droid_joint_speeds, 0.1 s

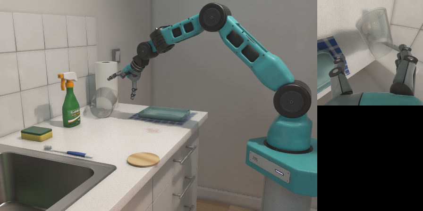R joints 49 41 80 7 18 -7, 462 -551 138, 34 -56 -76, 57 -52 64, 106, tips 0 -65 121, 19 66 121, 0 66 121, -19 65 121. Camera 848 791 395, -38 -90 -24, -92 39 0

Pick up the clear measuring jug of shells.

[0.31, 0.44, -0.92, -0.83, 0.72, -0.58, 0.00, 0.000, -0.017, -0.012, 0.000, 0.019, -0.014, 0.000, 0.020, -0.013, 0.000, 0.023, -0.014]
